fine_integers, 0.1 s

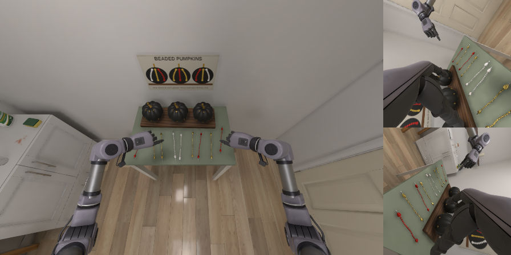R 515 -219 1057, 62 -2 -79, 5 100 1, 72, tips 15 -12 123, 26 105 125, 5 44 75, -11 40 66, -27 38 60. L 512 218 1054, 57 0 -82, -13 99 -9, 72, tips 15 12 123, 26 -105 125, 5 -44 75, -11 -40 66, -27 -38 60. Base. Head 0 60. Camera 227 0 1686, 50 0 -87, 0 -100 0
51549,-21935,105726,666,24748,-90,7167,1502,-1228,12299,2589,10516,12453,500,4362,7459,-1129,3990,6584,-2708,3781,5958,51223,21840,105444,-1971,25325,-609,7163,1498,1227,12299,2589,-10514,12454,500,-4358,7452,-1127,-3976,6600,-2709,-3782,5957,0,0,0,16,10461

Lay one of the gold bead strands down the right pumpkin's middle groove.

51251,-21918,105434,1539,25160,330,7142,1499,-1201,12307,2592,10439,12445,500,4343,7460,-1117,3992,6574,-2684,3791,5955,51224,21842,105445,-1994,25303,-631,7144,1500,1195,12309,2592,-10441,12444,500,-4337,7454,-1126,-3976,6590,-2684,-3791,5955,0,0,0,11,10463
